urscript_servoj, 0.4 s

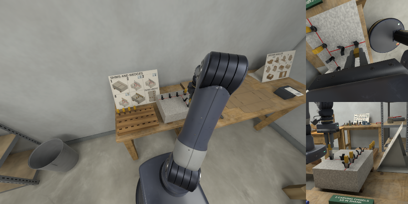R joints 36 33 81 0 67 54, 437 -277 165, -1 0 -100, -100 1 1, 15. Torso joints 494. Base. Camera 17 131 699, 65 -18 -74, -27 -96 0
servoj([0.6336, 0.5740, 1.4107, -0.0021, 1.1618, 0.9479])
rq_move(220)
set_torso([0.494])
set_base([0.000, 0.000, 0.0000])

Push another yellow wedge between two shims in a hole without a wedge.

servoj([0.6343, 0.6226, 1.4512, -0.0016, 1.0705, 0.9466])
rq_move(255)
set_base([0.000, 0.000, -0.0004])
